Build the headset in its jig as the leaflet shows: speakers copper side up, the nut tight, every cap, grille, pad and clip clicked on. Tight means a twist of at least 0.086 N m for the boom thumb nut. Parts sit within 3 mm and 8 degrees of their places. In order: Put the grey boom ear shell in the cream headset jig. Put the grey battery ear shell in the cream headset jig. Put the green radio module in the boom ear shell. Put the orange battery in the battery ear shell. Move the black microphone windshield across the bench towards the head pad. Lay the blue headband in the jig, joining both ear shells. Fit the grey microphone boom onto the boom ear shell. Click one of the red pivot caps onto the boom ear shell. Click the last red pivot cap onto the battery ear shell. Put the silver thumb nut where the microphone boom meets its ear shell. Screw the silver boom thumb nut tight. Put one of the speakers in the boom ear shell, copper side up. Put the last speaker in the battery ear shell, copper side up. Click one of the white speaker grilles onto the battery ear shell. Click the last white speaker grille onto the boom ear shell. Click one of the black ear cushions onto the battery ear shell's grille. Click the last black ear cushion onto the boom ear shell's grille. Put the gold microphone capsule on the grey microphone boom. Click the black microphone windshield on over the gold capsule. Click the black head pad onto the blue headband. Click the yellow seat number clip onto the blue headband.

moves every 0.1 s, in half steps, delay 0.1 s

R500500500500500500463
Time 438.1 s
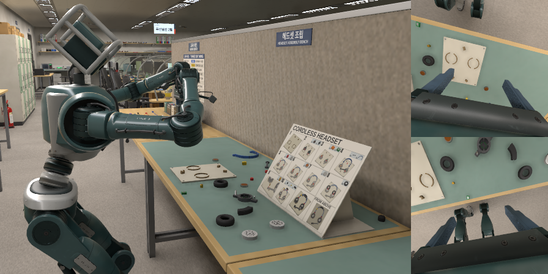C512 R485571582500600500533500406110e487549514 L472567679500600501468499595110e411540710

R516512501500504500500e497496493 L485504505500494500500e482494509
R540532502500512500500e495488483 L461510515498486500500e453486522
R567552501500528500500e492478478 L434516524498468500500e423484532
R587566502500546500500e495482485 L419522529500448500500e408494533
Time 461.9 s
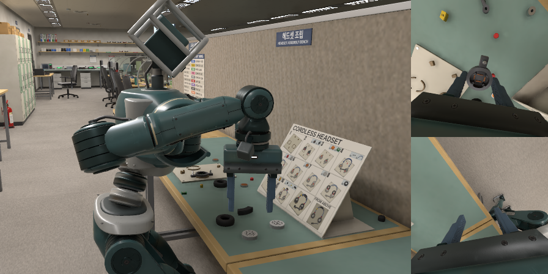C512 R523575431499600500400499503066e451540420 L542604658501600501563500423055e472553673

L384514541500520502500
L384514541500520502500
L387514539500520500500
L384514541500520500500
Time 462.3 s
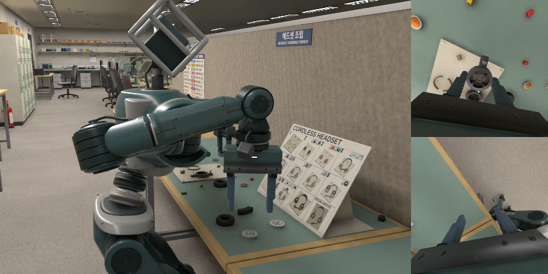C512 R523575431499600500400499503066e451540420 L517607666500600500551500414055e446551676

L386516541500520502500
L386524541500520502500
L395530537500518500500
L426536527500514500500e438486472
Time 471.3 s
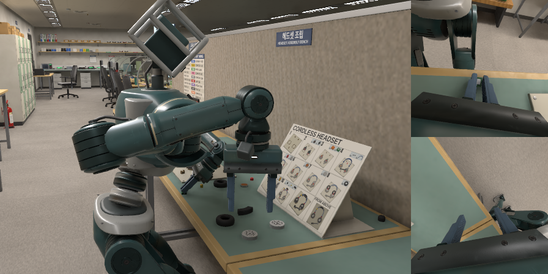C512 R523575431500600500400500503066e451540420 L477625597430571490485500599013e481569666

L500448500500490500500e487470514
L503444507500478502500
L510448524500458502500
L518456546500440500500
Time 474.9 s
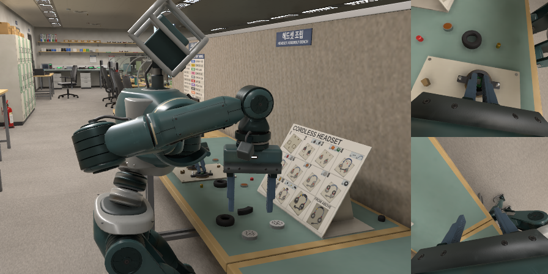C512 R523575431499600500400499503066e451540420 L496622645528576441406510469013e415545668

L498502498
L499504496
L499504496
L499502496
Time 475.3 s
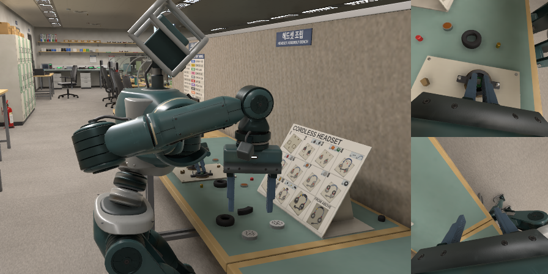C512 R523575431500600500400500503066e451540420 L495623645528576441406510469013e415545668

L498500498
L498502498495500503500
L500502500489500506500
L502502500484500509500
L502502502484500511500
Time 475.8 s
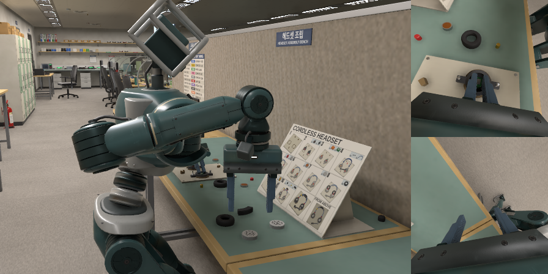C512 R523575431500600500400500503066e451540420 L495623645526574439406507468013e416545668

L502502502
hold
L500502500500500500500
hold
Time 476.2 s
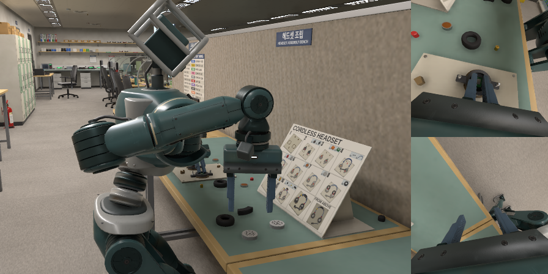C512 R523575431500600500400500503066e451540420 L496623645523571433405500468013e419546670

hold
L500502500500500500510
L500502500500500500505
hold
hold
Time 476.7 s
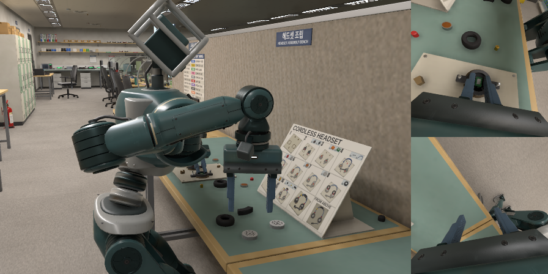C512 R523575431500600500400500503066e451540420 L496623645523570433405500468018e420546670

hold
hold
L500476500
L500450500
L500440500
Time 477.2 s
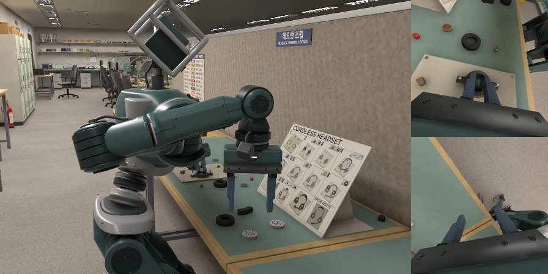C512 R523575431499600500400499503066e451540420 L496620645523570433405500468018e419546670

L500438500
L500422500
L500412500
L500424500
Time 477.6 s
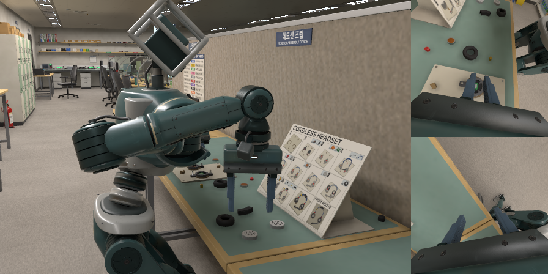C512 R523575431500600500400499503066e451540420 L495604645523571433405500468018e414544667

L500446500
L500474500
L500492498
hold
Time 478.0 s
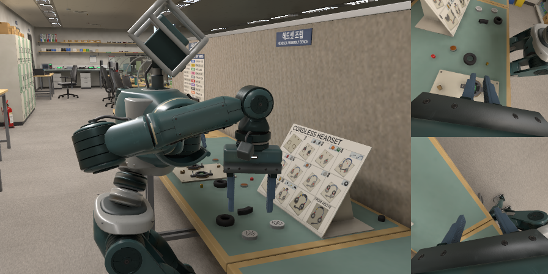C512 R523575431500600500400500503066e451540420 L495595645523571433405500468018e411543665

hold
hold
hold
L502500500
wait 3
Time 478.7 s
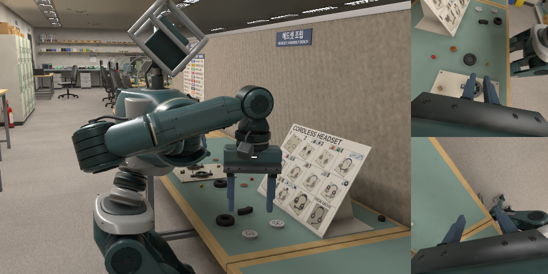C512 R523575431500600500400500503066e451540420 L496595645523571433405500468018e411543666

R500504500e500506500 L500506500e500512500
R500518500e500518500 L500518500e500524500
R500534500e500532500 L500534500e500534500
R500546500e498540502 L500546500e502538500
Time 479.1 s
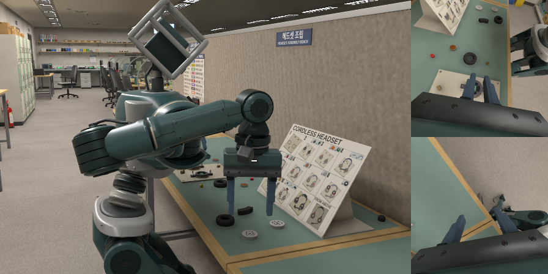C512 R523578431499600500400499503066e451542420 L496597645523571433405500468018e411546666

R500550500e498544502 L500550500e502544500
R500546500e500546500 L500544500e500546500
R500534500e502544498 L500534500e498546500
R500518500e502526498 L500518500e498528498
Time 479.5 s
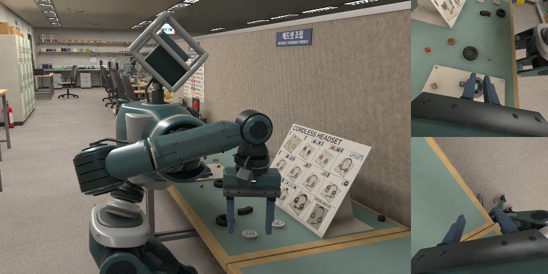C512 R523588431499600500400499503066e451551421 L496608645523571433405500468018e411555666

R500504500
hold
hold
hold
L501470496500498500515
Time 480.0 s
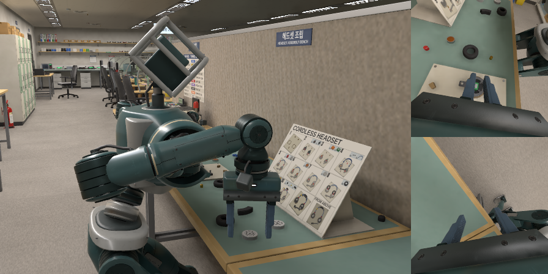C512 R523589431499600500400499503066e451554420 L496609645523571433405500468018e411558666

L508438491498494500500
L538424483498490500500
L576430476496486499500
L605458473494484499500
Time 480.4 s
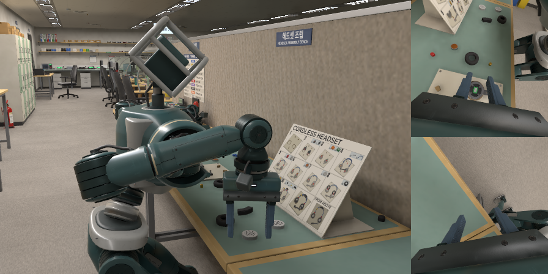C512 R523589431500600500400500503066e451554420 L499598643526570434407500463033e411558666

L619484474494484497500
L623498473494484497500
L627504473494484497500
L629506474496482497500
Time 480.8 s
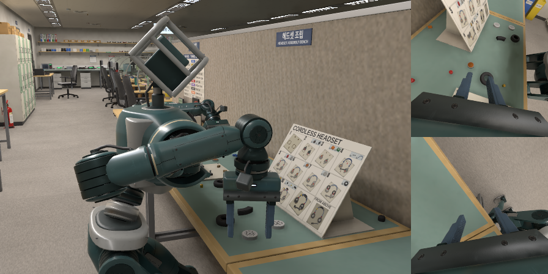C512 R523589431500600500400500503066e451554420 L523592638534567434412499453033e430561674

L627506475497482495500e606512510
L625504475497482495500e604506501
L629504476497482495500
L626506477496482497500
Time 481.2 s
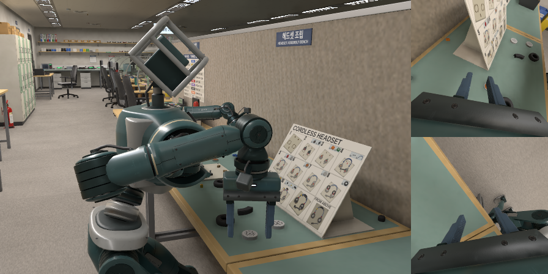C512 R523589431500600500400500503066e451554420 L551593632543564437418499443033e453564676

L625508477496482497500
L627506475497482495500
L626506477499482496500
L627510475499482496500
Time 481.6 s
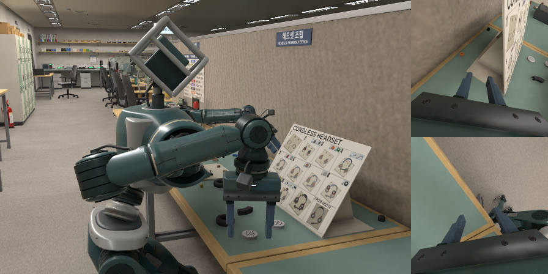C512 R523589431500600500400500503066e451554420 L578594627552562441426499433033e476566672

L623520475497482495500e594504447
L614540467497482495500
L603560463499482496500
L581582458499482496500
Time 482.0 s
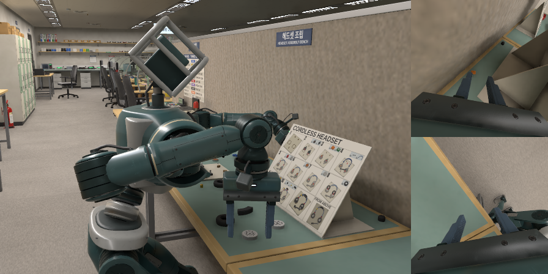C512 R523589431500600500400500503066e451554420 L604598620560559446434499425033e497568660

L563594457499484494500
L543582465501488496500
L527562477500492498500
L514542490
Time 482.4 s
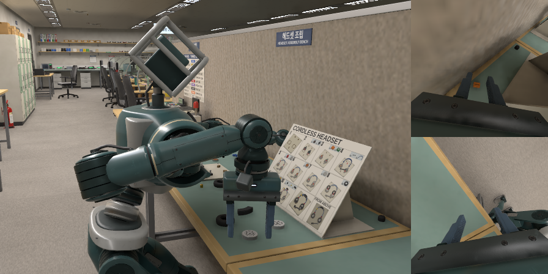C512 R523589431500600500400499503066e451554420 L619615611567556452442499418033e508576648

L505528497
L500516500
hold
L500504502
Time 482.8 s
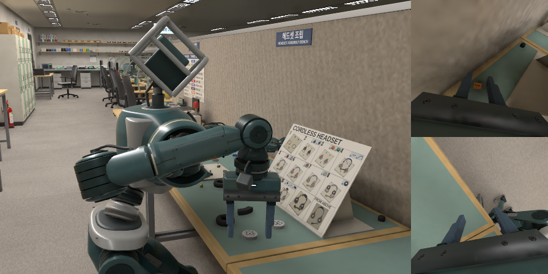C512 R523589431500600500400500503066e451554420 L620621610568556453444499417033e509580645

hold
hold
hold
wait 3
L500514498500498500500
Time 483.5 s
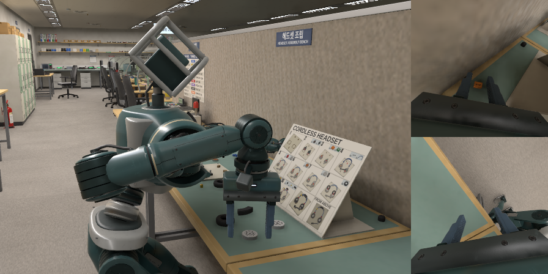C512 R523589431500600500400500503066e451554420 L620621610568556453444499417033e509580645

L501526496
L499528496500498500500
L498520498
hold
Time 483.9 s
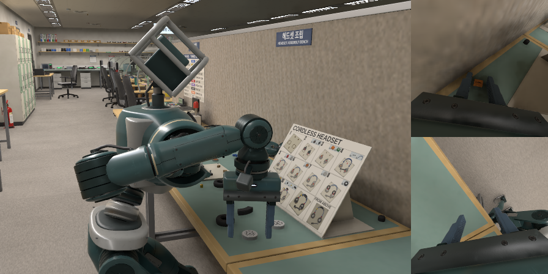C512 R523589431499600500400499503066e451554420 L620626609569556454445499417033e509582644

hold
hold
L500500500500500500478
hold
hold
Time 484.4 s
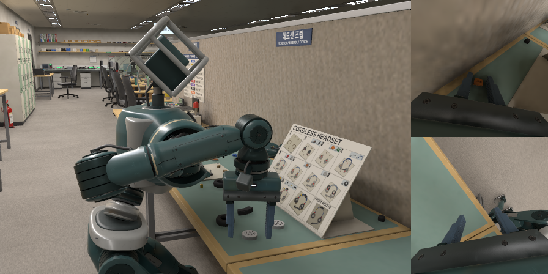C512 R523589431500600500400500503066e451554420 L620627609569556454445499417027e509583644

hold
hold
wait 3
L500482500
L500460502
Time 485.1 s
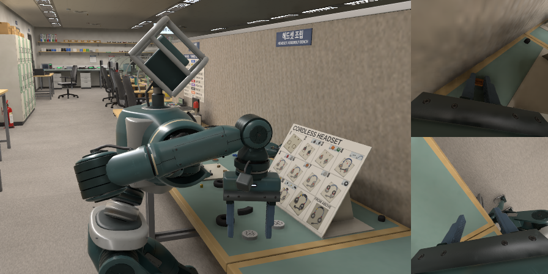C512 R523589431500600500400499503066e451554420 L620627609569556454445499417019e509583644

L497438504
L488432510
L459434535
L427448561500500500500
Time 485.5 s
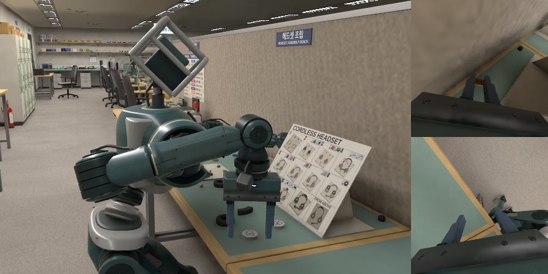C512 R523589431499600500400499503066e451554420 L618613611569556454445500416019e508576648

L407470580500492500500
L400490585500484500500e393468579
L400498589500472500500
L401500591500462502500
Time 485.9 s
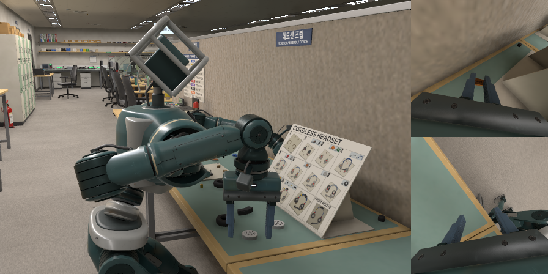C512 R523589431499600500400499503066e451554420 L598608628573556461453500412019e489569665

L401502591500458502500
L401502591498458500500
L399502593498458500500
L399502593500458500500
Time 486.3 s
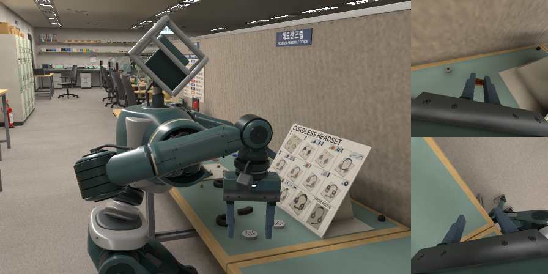C512 R523589431499600500400499503066e451554420 L577608647582556485482500402019e464563675

L398502595502458502500
L398506595500456502500
L404526590500456500500
L416548578500460500500
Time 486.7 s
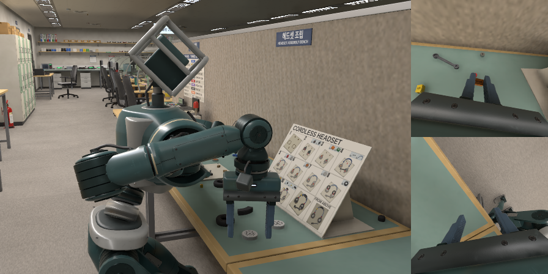C512 R523589431500600500400500503066e451554420 L555609667582556511514499401019e440564675

L446558551500470500500
L477556522500482500500
L497544504
L500530500
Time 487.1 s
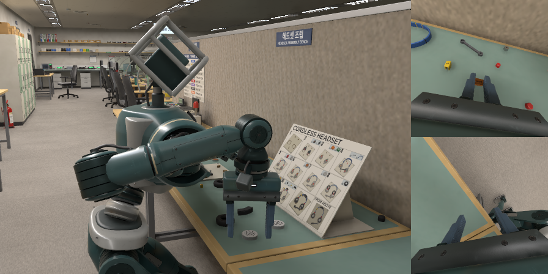C512 R523589431500600500400499503066e451554420 L545620676579556526532500405019e432564674

L500516500
L500508500
hold
hold
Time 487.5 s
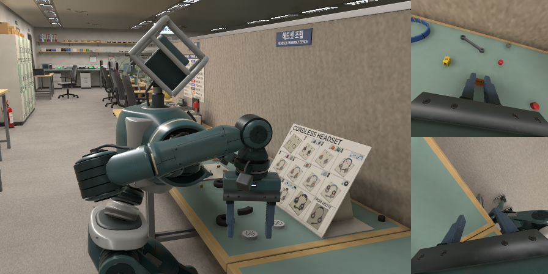C512 R523589431500600500400499503066e451554420 L545623676579556527532500405019e434565674

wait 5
L504508503
L507514503
L508516501
L504510501500498502514
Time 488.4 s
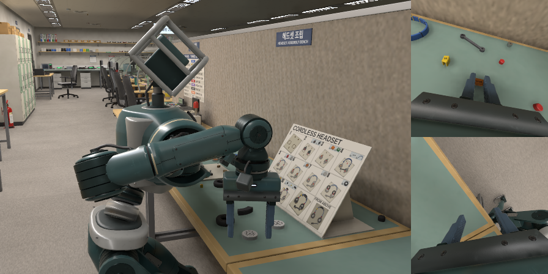C512 R523589431500600500400499503066e451554420 L547625676579556526532500405019e435565675

L502504502
L502500500500500500500
hold
hold
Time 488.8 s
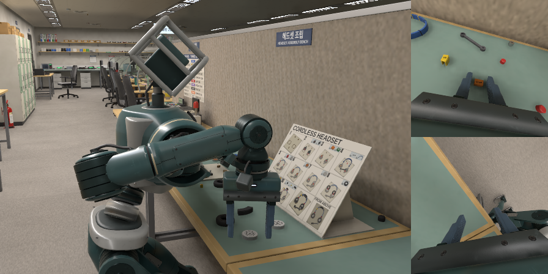C512 R523589431500600500400500503066e451554420 L547626676578556527533500405033e436566675

hold
L500484500499500506500
L498470500498502512500
L498470502494510519497
L500480502493520527500
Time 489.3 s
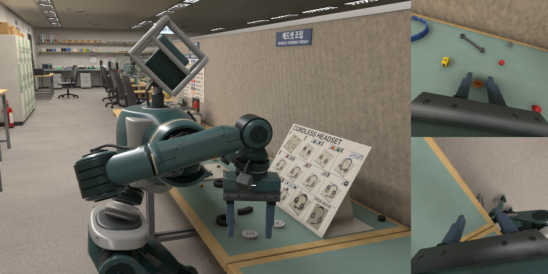C512 R523589431500600500400500503066e451554420 L547623676576560526532500405033e436565675

L502486500495532528500
L503490496496544524500
L501492496499552518500
L503492494500558510500
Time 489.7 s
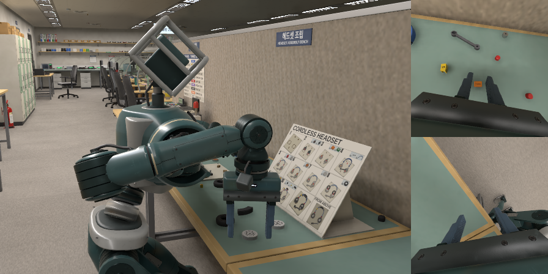C512 R523589431500600500400500503066e451554420 L547620676567574507511500401030e437564675

L503494494499562504500
L501496494500568500500
L500498492499570496500
L499500494497578493500
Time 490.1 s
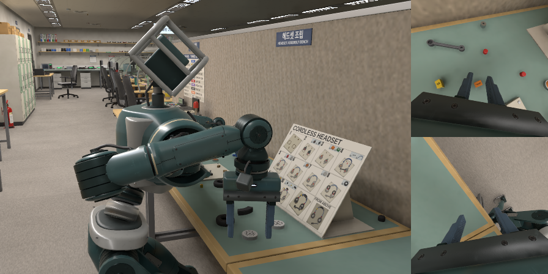C512 R523589431500600500400500503066e451554420 L547619675559577478466499406030e442564676

L499502494495586493500
L497508493493588493500
L494512497493584493500
L494514499495562495500
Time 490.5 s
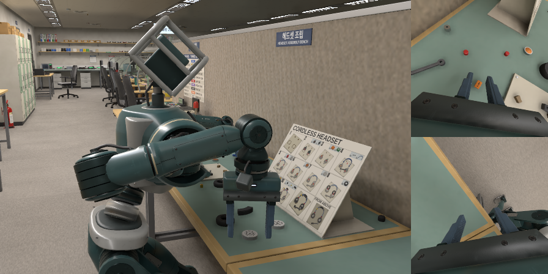C512 R523589431500600500400500503066e451554420 L547619674539573444418499443030e458568675

L496512499496530499500
L498510500500508500500
L500508502
hold
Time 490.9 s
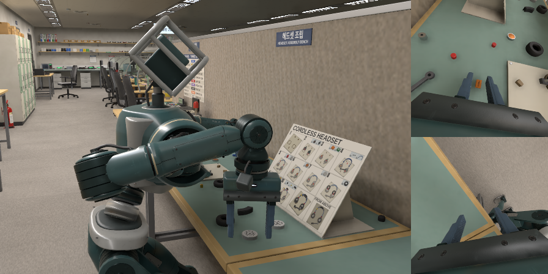C512 R523589431500600500400500503066e451554420 L546621674523570433405500468030e470571673

L500502500
hold
hold
hold
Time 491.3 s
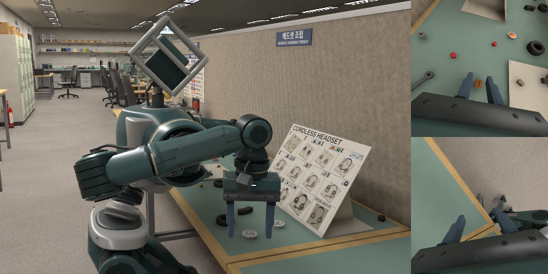C512 R523589431500600500400500503066e451554420 L546622674523571433405500468030e470571673

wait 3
L498510500
L496520499
L496522499
L498516500500502500500
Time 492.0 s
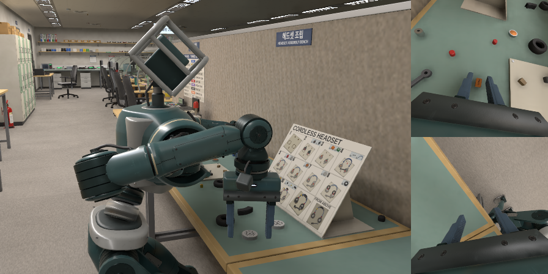C512 R523589431500600500400499503066e451554420 L545625674523571433405500468030e470572673

hold
hold
hold
L500500500500500500478
hold
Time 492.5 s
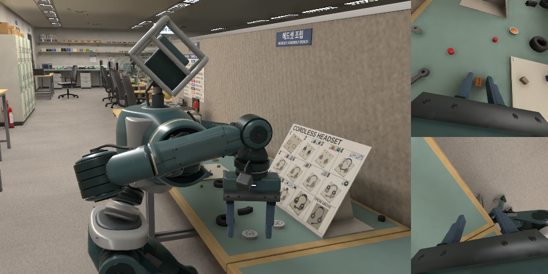C512 R523589431500600500400500503066e451554420 L545626674522571433405500469030e470573673

hold
hold
hold
hold
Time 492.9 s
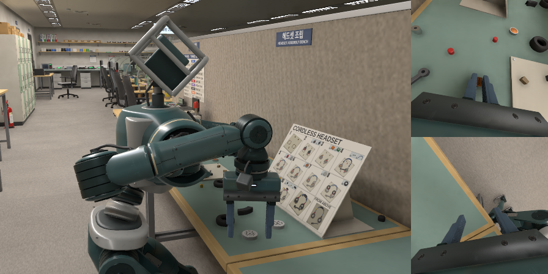C512 R523589431500600500400500503066e451554420 L545626674522571433405500469013e470573673

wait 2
L500482500
L498460500
L492440500
L480432500
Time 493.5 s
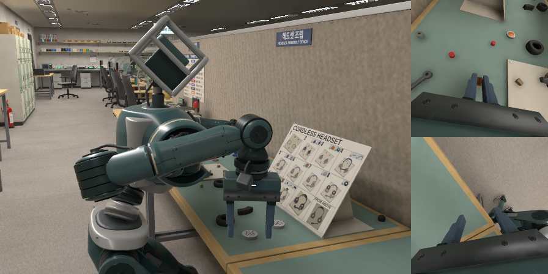C512 R523589431500600500400499503066e451554420 L545620674522571433405500469013e469571673

L440442503
L400460503
L375478505
L369492504
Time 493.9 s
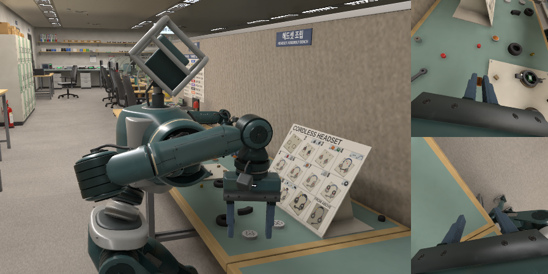C512 R523589431500600500400500503066e451554420 L530610674523571433405501468013e455566676

L367500503498500502500
L367502503
L369506504e393480472
L377516503500500500500e405484466
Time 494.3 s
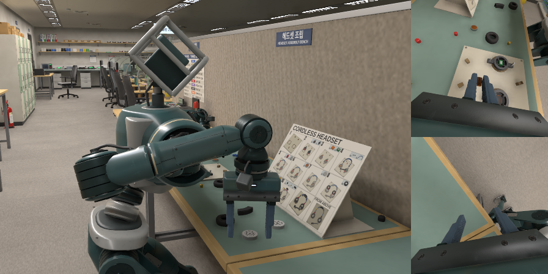C512 R523589431500600500400500503066e451554420 L502609675523571433405500468013e429561673

L412530502e440490474
L455538502e476496489
L482536501
L496526501
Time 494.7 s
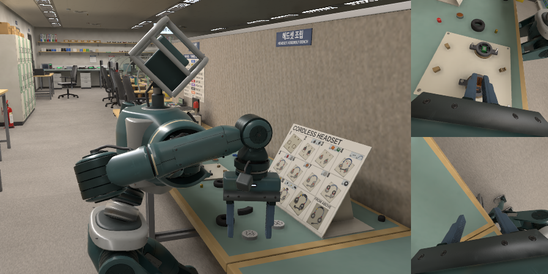C512 R523589431499600500400499503066e451554420 L486616675523570433405500468013e415559668

L500516500
L500508500
hold
hold
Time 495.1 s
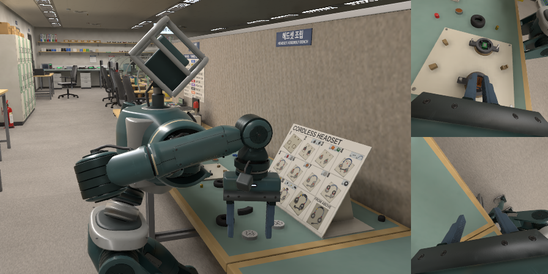C512 R523589431500600500400499503066e451554420 L486619675523571433405500468013e416559668

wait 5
L502508500502500509500
L502514500505500515500
L502514500507498518500
L502512500507498516500
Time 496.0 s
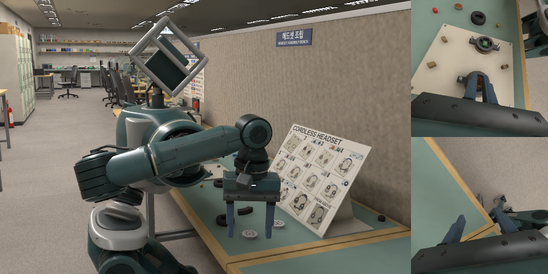C512 R523589431500600500400499503066e451554420 L486620675519573434405495468013e417560669

L500508500504500509500
L498506500
L498504500
L500504500
